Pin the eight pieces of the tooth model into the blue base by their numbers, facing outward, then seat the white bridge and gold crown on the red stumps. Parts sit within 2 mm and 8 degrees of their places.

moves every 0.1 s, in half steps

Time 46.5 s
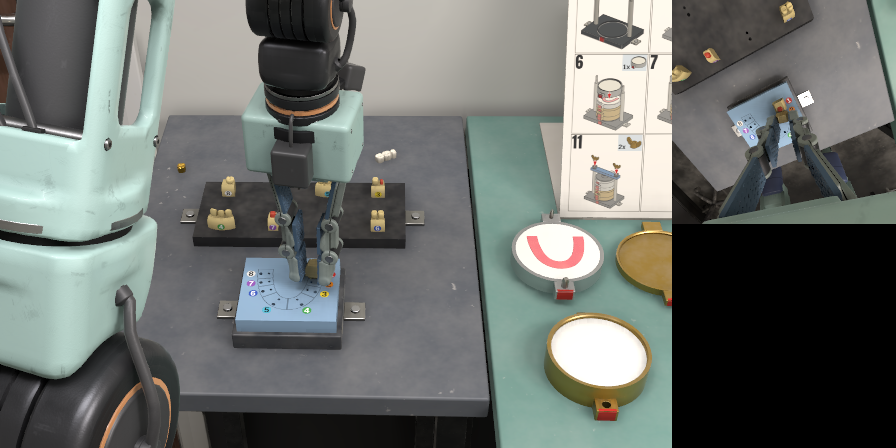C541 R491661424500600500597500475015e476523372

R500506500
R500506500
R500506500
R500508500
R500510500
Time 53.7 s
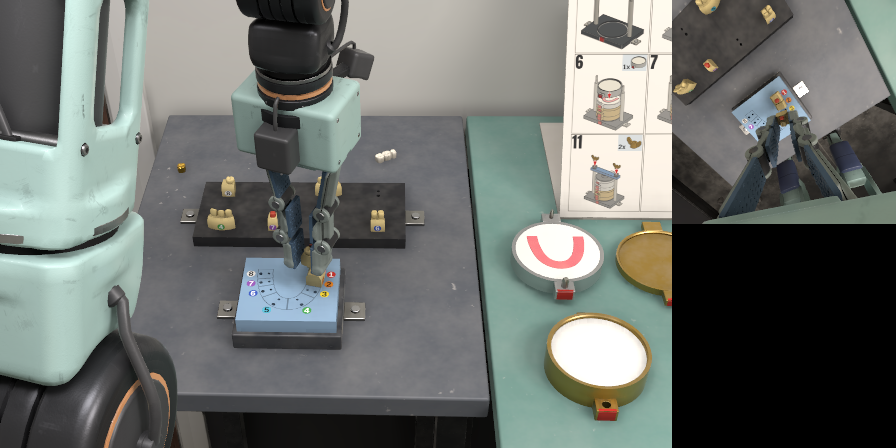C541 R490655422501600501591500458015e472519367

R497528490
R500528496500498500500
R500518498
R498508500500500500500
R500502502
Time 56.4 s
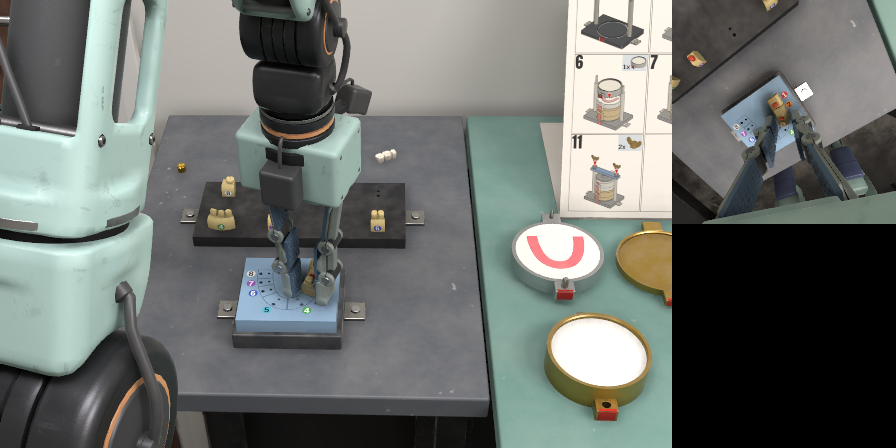C541 R490665421500600501592500462021e475523373

R500488500
R500476500
R498464500500498500500
R498460504500494500508
R493472511500482500500
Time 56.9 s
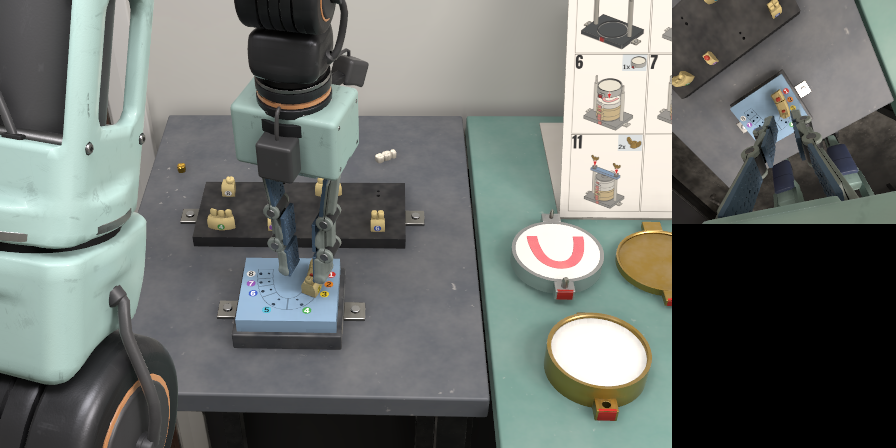C541 R490657422500600501593500464022e473520367

R486488521500468500500
R477498532500452500500
R470500539498440500500
R468500541498434500500
R465500545500430500500
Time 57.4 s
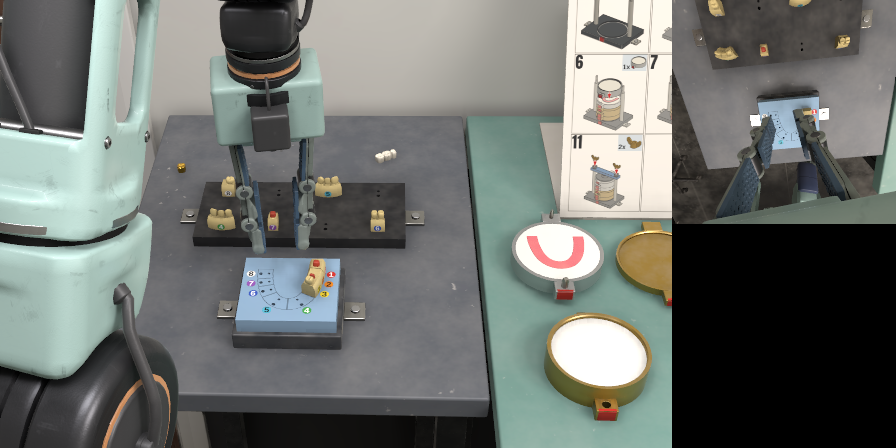C541 R482656432501600500599499517029e474522371

R465502545500430500500
R465500545502430500500e518518524
R467500545502430500500e518518522
R467500543500430500500
R465500545500430500500
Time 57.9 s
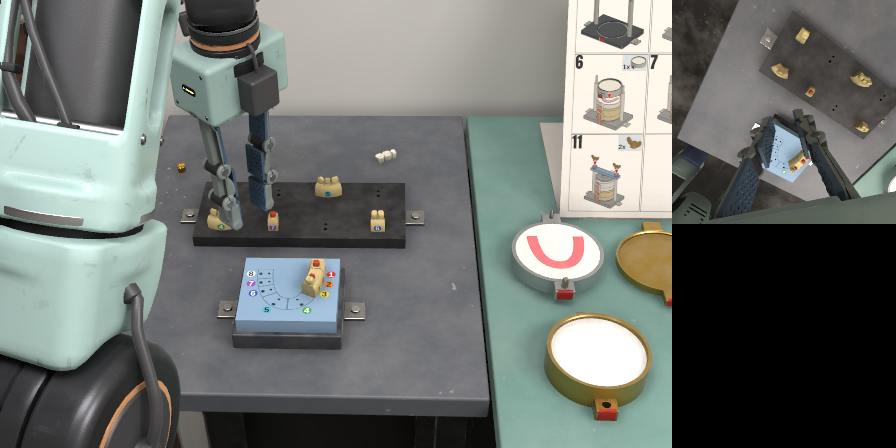C541 R474656443501600500571499570029e477527378

R465502545502430502500
R468506541502432502500
R470514541500434500500
R474526536500446500500
R479534526502460500500
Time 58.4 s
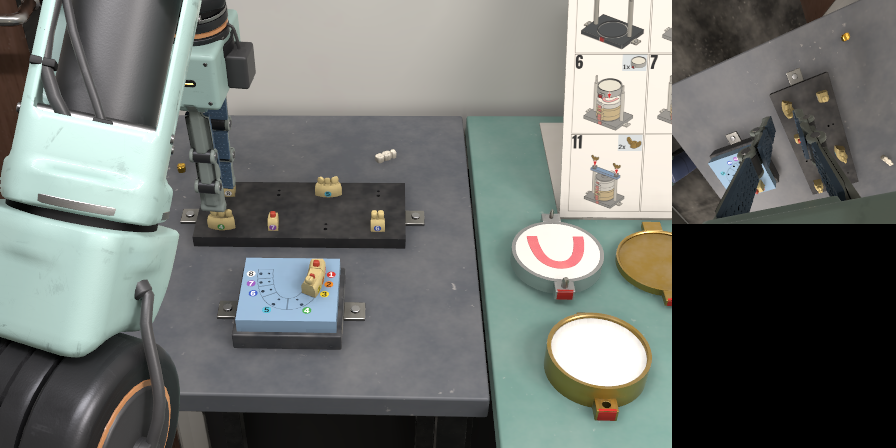C541 R465660455500600500514499599029e480534387

R489528513502478500500
R495518506502492500500
hold
R500502500500500500500
R500500500
hold
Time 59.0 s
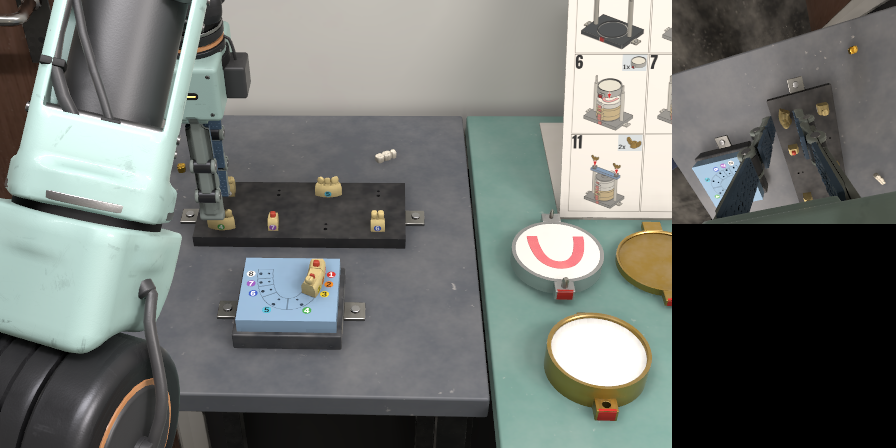C541 R464663456500600501507499600029e480538390

R500502500
R500512500
R500524500
R500526500
R500524500
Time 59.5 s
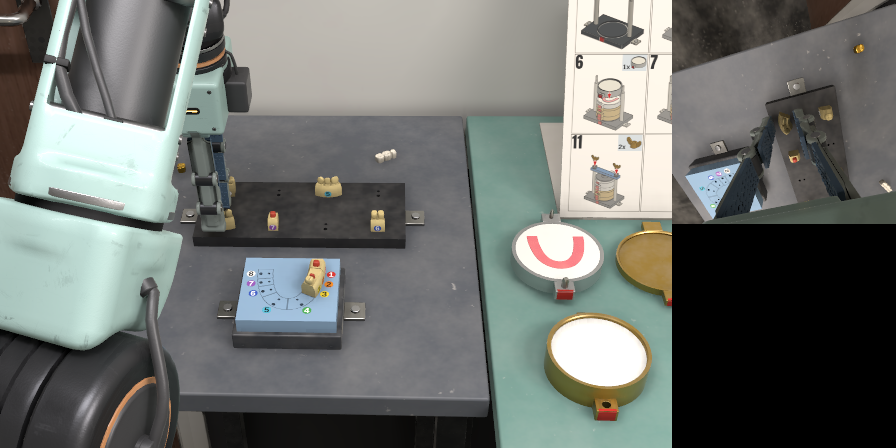C541 R464668456500600501507499600029e480540392

R500516500
hold
R500502500
R500500500500500500480
hold
hold
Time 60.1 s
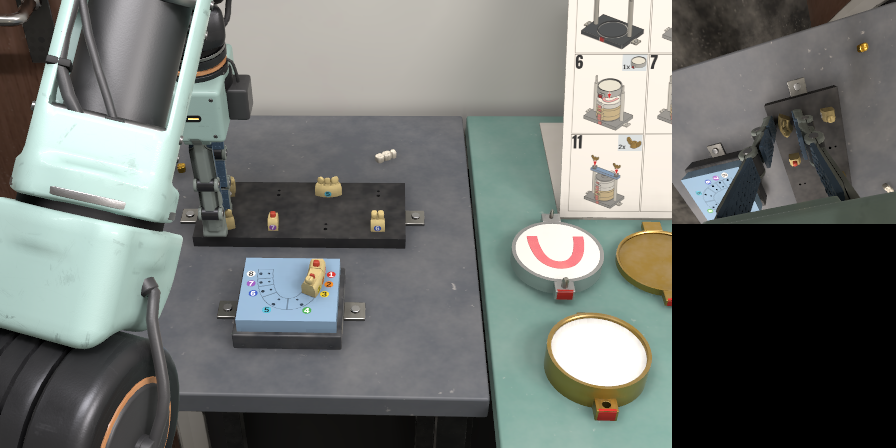C541 R464670456500600501507499600022e480541393

hold
hold
hold
hold
hold
R500488500
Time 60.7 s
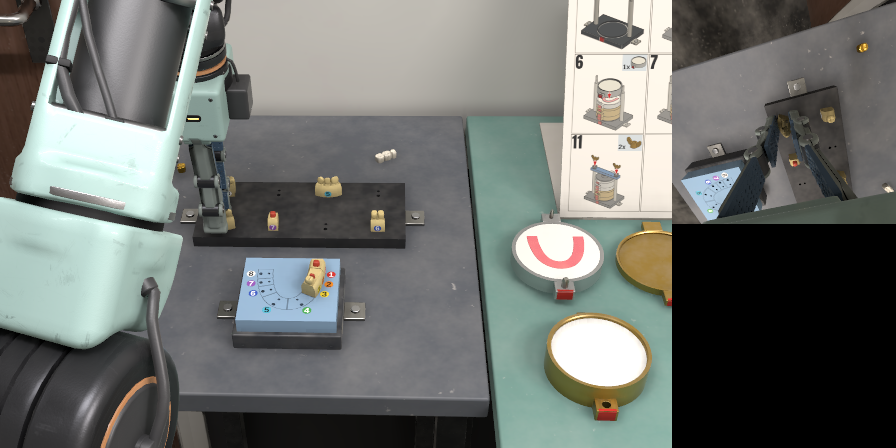C541 R464670456500600501507499600017e480541393

R500472500
R500448498
R502434496500498500500
R510444485500492500500
R519462470500486500500
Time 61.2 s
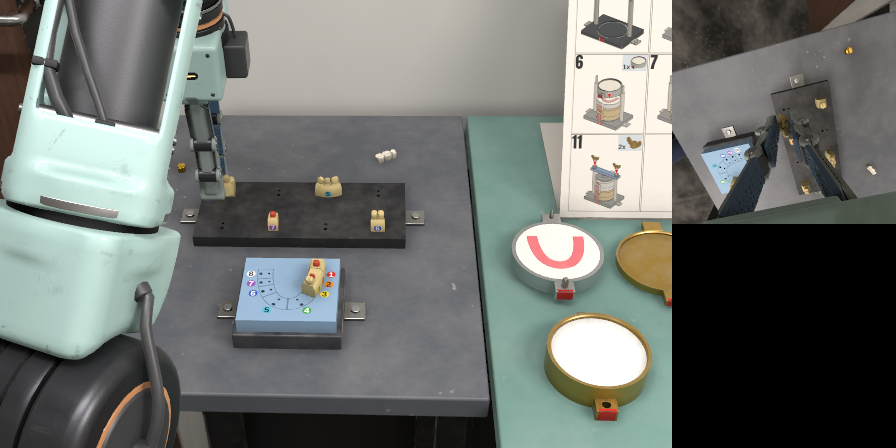C541 R465656454501600502503498600017e480534386

R534480447500476500500
R541494430498466500500
R549500417498462500500
R554500409498458500500
R553500411500460500500
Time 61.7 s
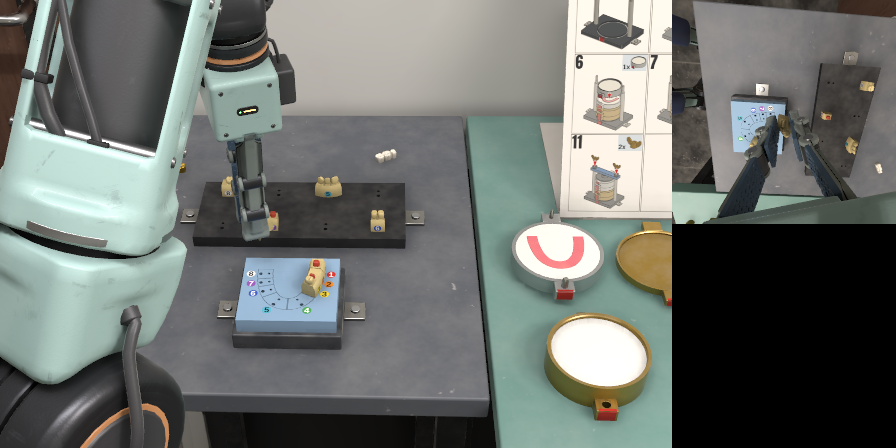C541 R476654435501600502473498596017e486525370

R551500417500462500500
R541504432498468500500
R529510449498476500500
R517520474498486500500
R507528489
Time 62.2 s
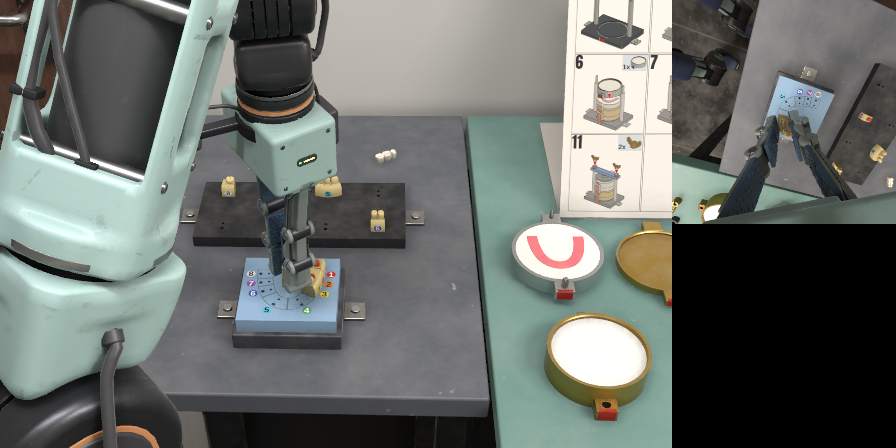C541 R486658419500600502449499586017e489521360

R502526496
R500518500
R500508500
hold
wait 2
R500502500
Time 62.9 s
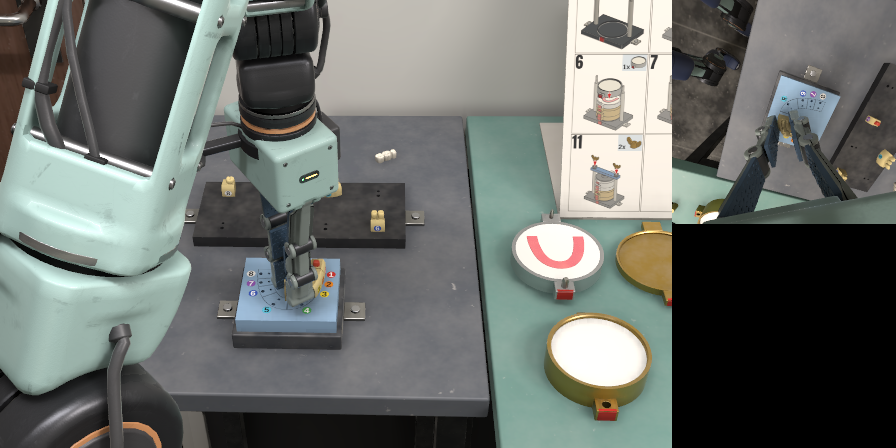C541 R486661419500600502449499586017e491523362

R502502502
R502504502
R502504500500498500500
R500504500
R500506500
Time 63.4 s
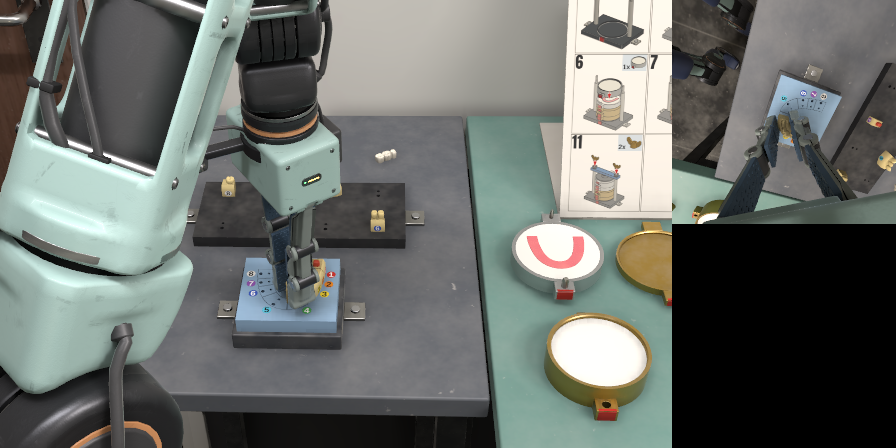C541 R487662419500600502448499586017e491523363

R500508500
R500508500
R500508500
R500508500
R500506500
